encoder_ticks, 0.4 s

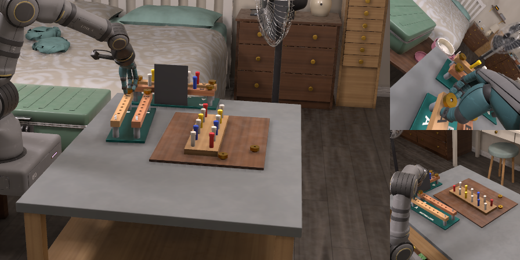R joints 5 12 48 109 23 36 -56, 348 335 78, 1 -1 -100, 17 99 -1, 29, tips 13 19 104, 17 60 105, 4 60 105. Torso joints 366. Base. Camera 834 -1588 662, -13 93 -34, 99 15 2
2103,2186,2595,3288,2312,2456,1413,29,13,19,104,17,60,105,4,60,105,366,0,0,2048

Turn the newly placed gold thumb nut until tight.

2041,2478,2636,2975,2145,2868,1000,28,13,19,104,17,60,105,4,59,105,366,0,0,2048
